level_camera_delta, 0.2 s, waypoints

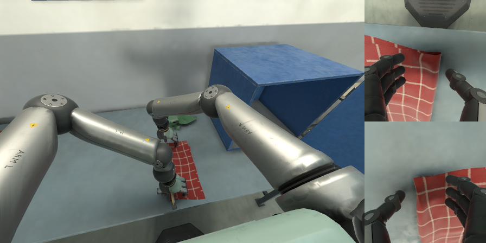R -88 662 462, 8 100 2, 98 -8 16, 70, tips 0 -45 145, 23 43 146, 0 43 147, -23 43 146. L -39 660 192, 9 100 1, -98 9 -18, 70, tips 0 45 145, 23 -43 146, 0 -43 146, -23 -43 146. Base. Head -12 45. Camera 694, 0 71 71, 100 0 0

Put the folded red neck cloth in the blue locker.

R480498496497500514501t500499500i500500500m500500500r500501500 L480500496498500514500t500500500i500500500m500500500r500500500 B500500500
